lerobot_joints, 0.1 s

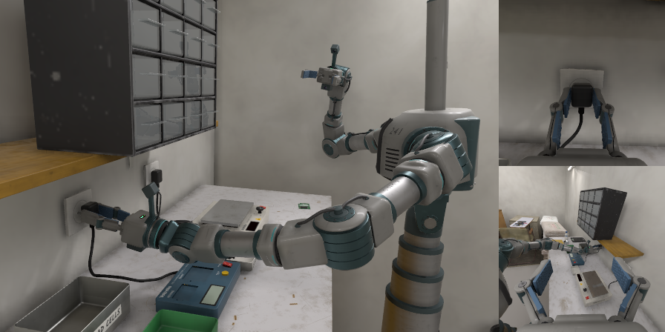R joints 67 46 -2 133 -73 66 4, 346 -126 464, 31 95 -7, 94 -30 17, 96. L joints 66 53 -72 68 -72 -27 -32, 771 451 149, 98 2 19, 2 -100 0, 35. Torso joints 279. Camera 280 1115 430, 22 -95 -21, -97 -23 3
{"right_j1.pos": 67.3, "right_j2.pos": 46.1, "right_j3.pos": -2.0, "right_j4.pos": 133.0, "right_j5.pos": -73.4, "right_j6.pos": 66.1, "right_j7.pos": 3.5, "right_grip.pos": 100, "left_j1.pos": 66.4, "left_j2.pos": 52.9, "left_j3.pos": -71.6, "left_j4.pos": 67.7, "left_j5.pos": -71.6, "left_j6.pos": -27.1, "left_j7.pos": -32.2, "left_grip.pos": 36, "t1.pos": 279.2}

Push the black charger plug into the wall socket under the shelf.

{"right_j1.pos": 67.3, "right_j2.pos": 46.0, "right_j3.pos": -2.1, "right_j4.pos": 132.9, "right_j5.pos": -73.4, "right_j6.pos": 66.1, "right_j7.pos": 3.4, "right_grip.pos": 100, "left_j1.pos": 66.6, "left_j2.pos": 52.3, "left_j3.pos": -71.7, "left_j4.pos": 66.6, "left_j5.pos": -72.5, "left_j6.pos": -26.8, "left_j7.pos": -31.3, "left_grip.pos": 0, "t1.pos": 279.2}
